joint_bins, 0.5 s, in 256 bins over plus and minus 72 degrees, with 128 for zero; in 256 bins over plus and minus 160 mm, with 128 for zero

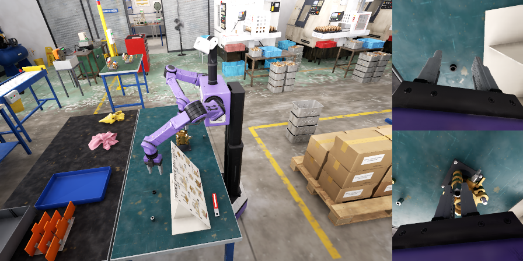R joints 111 8 75 123 -56 -81 90, 264 47 158, 0 0 -100, -68 73 0, 16. L joints 144 52 4 104 -47 -59 108, 460 420 101, -1 0 -100, -96 27 1, 57. Torso joints 820. Base. Camera 236 1339 982, -3 -83 -55, -100 8 -6

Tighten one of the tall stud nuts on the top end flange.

124 129 130 128 127 124 110 79 128 128 128 128 128 128 128 154 128 128 128 128
